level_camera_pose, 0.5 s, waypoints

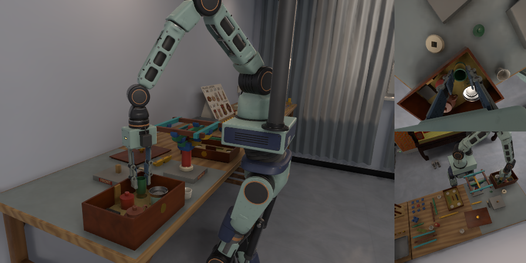R -177 391 840, 1 100 0, 76 0 65, 35. Base. Camera 1273, 1 25 97, 100 -3 0
R456598460501600500576500565035 B500500500

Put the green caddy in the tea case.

R456602460501600500576500565000
